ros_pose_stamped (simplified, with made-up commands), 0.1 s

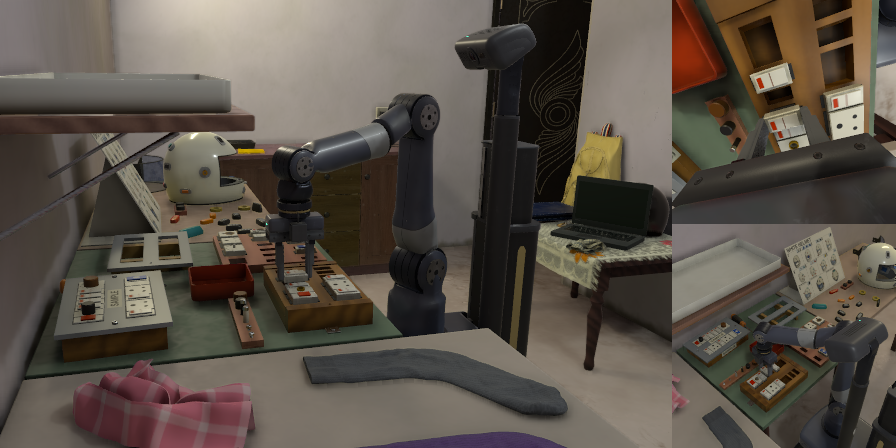R 393 151 55, 0 0 -100, -100 -3 0, 47. Base. Camera 614 1330 462, -24 -94 -25, -97 25 1
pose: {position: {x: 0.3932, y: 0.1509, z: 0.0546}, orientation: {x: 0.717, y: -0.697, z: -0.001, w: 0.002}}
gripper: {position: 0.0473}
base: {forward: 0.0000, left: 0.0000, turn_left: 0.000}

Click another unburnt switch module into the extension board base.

pose: {position: {x: 0.3932, y: 0.1506, z: 0.0492}, orientation: {x: 0.717, y: -0.697, z: -0.001, w: 0.002}}
gripper: {position: 0.0382}
base: {forward: -0.0001, left: 0.0000, turn_left: 0.000}
